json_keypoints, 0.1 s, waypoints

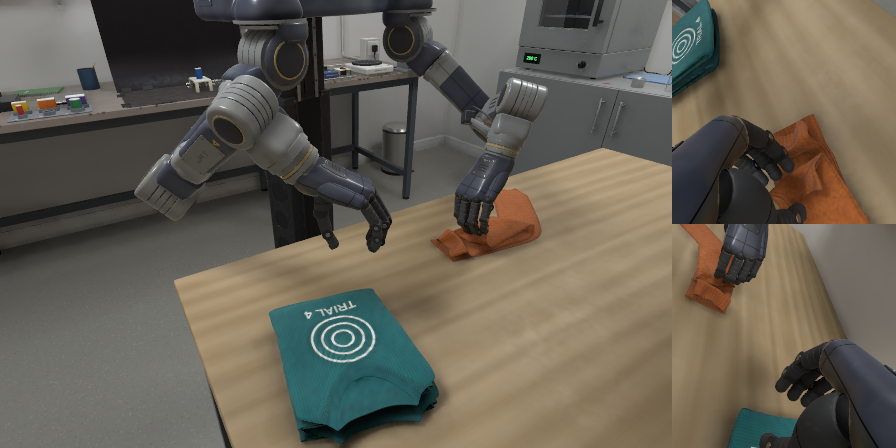R 372 -318 939, 6 7 -100, 69 72 10, 40, tips 15 19 125, 21 74 125, 4 74 125, -12 74 122, -28 77 109. L 421 2 855, 10 23 -97, 22 94 25, 30, tips 15 -24 124, 21 -69 126, 4 -69 125, -12 -70 121, -28 -72 109. Base. Camera 719 -700 1255, -61 62 -49, 72 70 -2
{"right": {"points": [364.3, -326.8, 1058.0, 351.2, -339.7, 935.7, 392.6, -296.3, 941.5], "thumb": [14.7, 19.0, 124.5], "index": [21.0, 74.4, 125.2], "middle": [3.9, 74.1, 125.2], "ring": [-12.5, 74.5, 121.8], "little": [-27.8, 77.0, 108.8]}, "left": {"points": [409.3, -26.1, 970.7, 426.8, 25.6, 861.0, 415.6, -21.8, 848.3], "thumb": [15.0, -24.1, 123.9], "index": [21.2, -69.5, 125.5], "middle": [4.1, -69.4, 125.2], "ring": [-12.1, -69.7, 121.5], "little": [-27.5, -72.4, 109.0]}, "base": [0.0, 0.0, 0.000]}

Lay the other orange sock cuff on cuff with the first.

{"right": {"points": [366.0, -325.5, 1058.3, 351.4, -340.0, 936.1, 393.4, -295.5, 941.3], "thumb": [14.6, 17.9, 124.4], "index": [20.8, 74.3, 125.6], "ring": [-12.4, 74.3, 121.8], "little": [-27.8, 77.1, 108.8]}, "left": {"points": [407.3, 1.5, 999.0, 420.6, 52.1, 888.1, 413.2, 3.7, 876.6], "thumb": [15.6, -23.3, 124.0], "index": [21.3, -70.3, 125.4], "middle": [4.1, -69.3, 125.1], "ring": [-12.0, -69.8, 121.4]}, "base": [-0.3, 0.0, 0.000]}
